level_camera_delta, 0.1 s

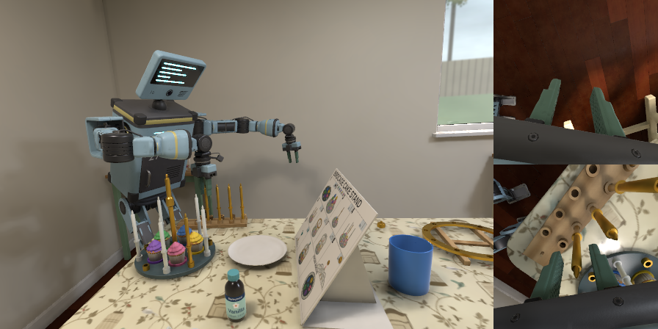R -194 313 1062, 0 100 1, 76 1 -65, 34. L 283 318 1663, 12 99 2, 78 -8 -62, 40. Base. Camera 470, -1 19 98, 100 6 0

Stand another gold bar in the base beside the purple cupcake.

R500500499500500500466 B500500500
